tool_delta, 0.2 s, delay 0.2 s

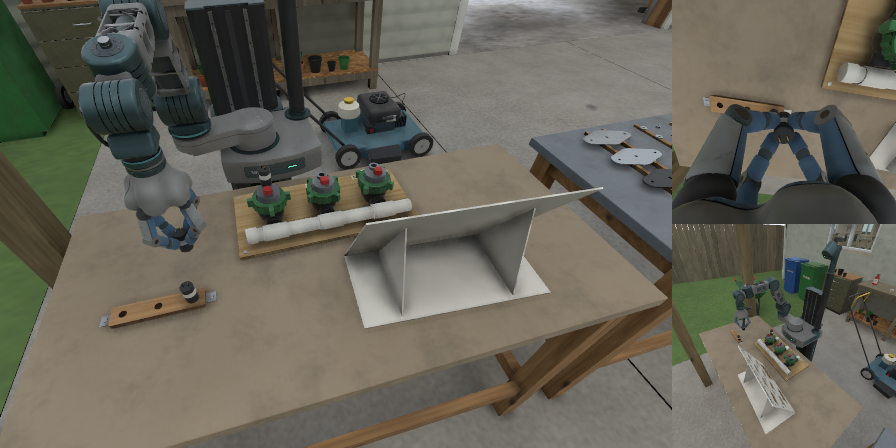R -306 487 446, 0 100 -1, 94 0 -35, 21, tips 0 -20 156, 20 0 157, 0 20 156, -20 0 157. Base. Camera 647, -1 72 70, 100 1 0

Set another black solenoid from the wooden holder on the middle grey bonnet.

R590545475499501428485t500510495i483500492m500484492r517500491 B500500500
